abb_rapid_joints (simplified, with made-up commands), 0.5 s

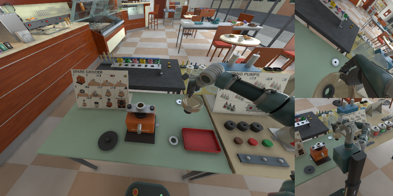R joints 87 54 -87 96 67 -68 45, 608 -217 192, -12 0 -99, 99 1 -12, 0, tips 15 40 124, 24 50 126, 6 52 124, -10 42 56, -22 42 51. Torso joints 691. Base. Head 6 46. Camera 134 4 633, 69 7 -72, 10 -99 0
MoveAbsJ [86.7,54.3,-87.2,96.4,67.1,-68.3,45.3], v10, fine, tool0;
g_MoveTo 0.0;
Set_thumb [14.8,40.0,124.2];
Set_index [24.0,50.4,125.8];
Set_middle [6.2,51.7,123.9];
Set_ring [-10.4,42.2,55.9];
Set_little [-21.9,41.7,50.6];
Set_torso [690.9];
Set_base [0.0,0.0,0.0];
Set_head [5.7,45.9];

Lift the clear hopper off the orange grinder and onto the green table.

MoveAbsJ [80.0,58.0,-89.2,86.2,68.7,-55.7,34.5], v300, fine, tool0;
Set_thumb [22.0,83.4,97.0];
Set_index [16.6,28.1,113.6];
Set_middle [4.2,34.6,112.7];
Set_ring [-10.6,42.4,55.8];
Set_little [-21.5,41.7,50.4];
Set_torso [693.4];
